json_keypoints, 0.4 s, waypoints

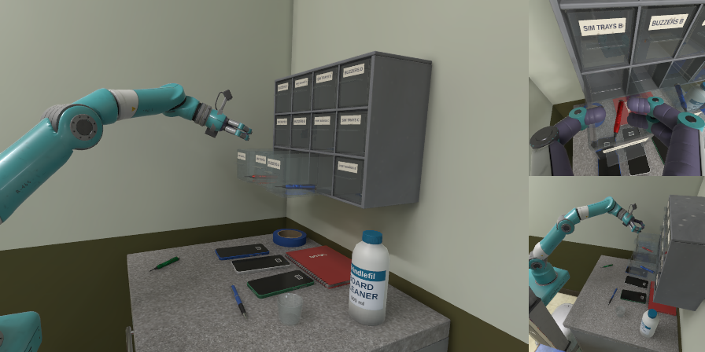R 306 -581 351, -16 -90 -41, -99 15 6, 20, tips 0 -18 108, 10 16 109, -10 16 109. Camera -521 -312 372, 92 -35 -15, -35 -94 2
{"arm": {"points": [324.9, -472.6, 399.7, 325.4, -583.5, 349.6, 285.8, -577.6, 352.2], "thumb": [0.0, -18.2, 107.9], "index": [9.7, 16.4, 108.9], "middle": [-9.7, 16.3, 108.8]}}

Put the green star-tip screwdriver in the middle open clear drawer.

{"arm": {"points": [321.6, -419.7, 393.6, 331.4, -509.5, 312.0, 290.7, -510.2, 318.3], "thumb": [0.0, -18.2, 108.0], "index": [9.7, 17.3, 108.9], "middle": [-9.7, 17.2, 108.8]}}
